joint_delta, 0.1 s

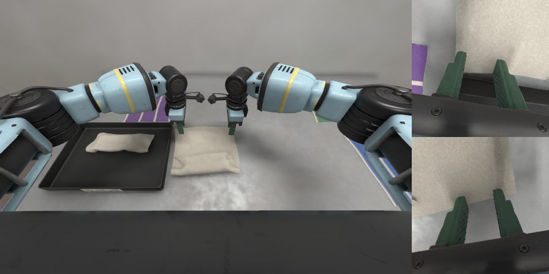R joints 108 21 -95 77 88 -84 -32, 552 -105 843, -8 -1 -100, 100 -2 -8, 31. L joints 106 20 -92 76 86 -85 -33, 557 100 844, -7 0 -100, -100 -1 7, 34. Torso joints 416. Base. Head 0 55. Camera 181 0 1312, 57 0 -82, 0 -100 0

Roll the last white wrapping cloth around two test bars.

R494500497495473526489503 L495496496492472524495500 B500500500 E500500
